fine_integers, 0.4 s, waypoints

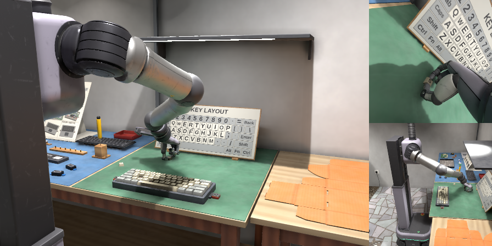R 581 -52 -1, 0 0 -100, 97 -23 0, 6, tips 15 25 91, 15 51 92, 6 37 56, -9 35 50. Base. Camera -497 -587 421, 89 39 -22, 40 -92 -1
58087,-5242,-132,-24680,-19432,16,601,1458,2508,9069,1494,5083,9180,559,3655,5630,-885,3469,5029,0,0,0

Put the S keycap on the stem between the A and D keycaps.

55564,-5423,2215,-24425,-19741,24,0,1504,2850,8953,1517,4770,9043,557,3652,5676,-883,3473,5018,1,16,1
